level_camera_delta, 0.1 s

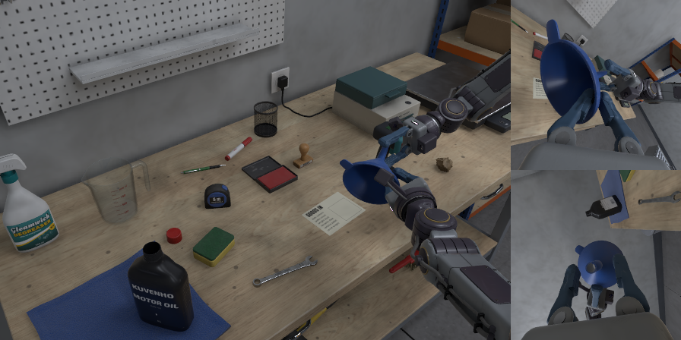R 277 551 764, -85 23 -47, 21 97 9, 48. L 270 544 672, -7 16 98, 85 -51 14, 2. Base. Camera 846, 0 62 79, 100 1 0

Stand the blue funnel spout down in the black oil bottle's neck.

R500500500500500500506 L500500500500500500498 B500500500
